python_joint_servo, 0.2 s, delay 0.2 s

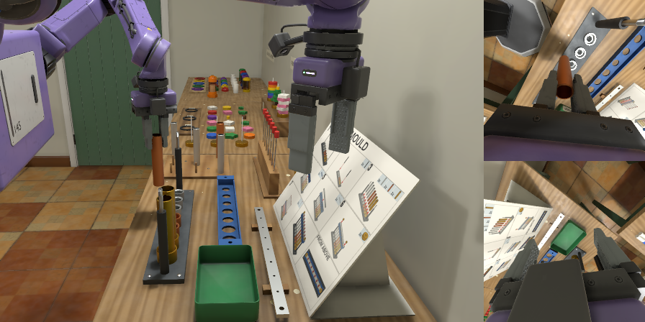R joints 135 31 32 63 104 104 -153, 602 -349 329, 0 0 -100, -77 -64 0, 94. L joints 135 34 54 126 -41 -77 22, 370 101 205, 0 2 -100, 96 27 0, 26. Torso joints 760. Base. Camera 408 -809 498, 17 92 -35, 98 -18 2
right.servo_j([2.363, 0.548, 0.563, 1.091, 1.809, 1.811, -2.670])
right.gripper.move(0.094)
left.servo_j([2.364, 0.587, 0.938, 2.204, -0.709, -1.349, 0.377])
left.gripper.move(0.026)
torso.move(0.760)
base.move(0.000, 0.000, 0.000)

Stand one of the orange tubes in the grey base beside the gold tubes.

right.servo_j([2.363, 0.547, 0.563, 1.091, 1.810, 1.812, -2.670])
left.servo_j([2.222, 0.250, 1.034, 1.931, -0.680, -1.281, 0.427])
left.gripper.move(0.015)
